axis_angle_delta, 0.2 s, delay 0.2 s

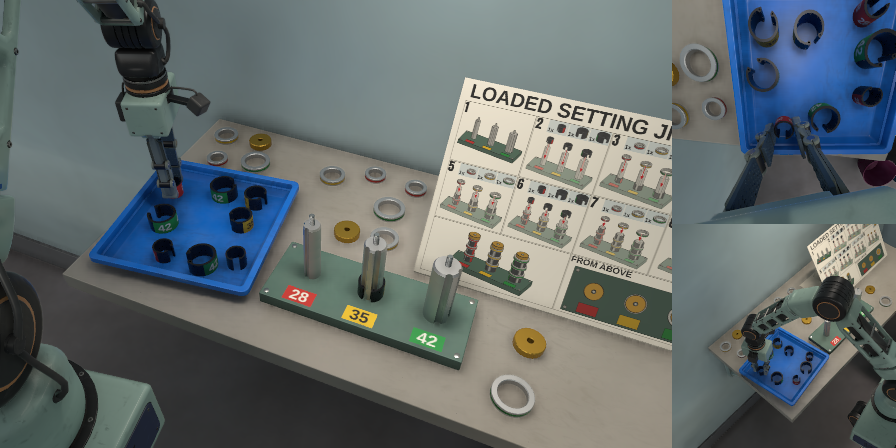R 519 91 45, 1 0 -100, -98 -22 -1, 30. Base. Camera -133 -333 653, 70 14 -70, 22 -98 2

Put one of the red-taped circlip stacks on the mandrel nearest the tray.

position: -2.2 -4.7 6.9; rotation: 0.00 -0.03 1.00 8.1; gripper: 0.0
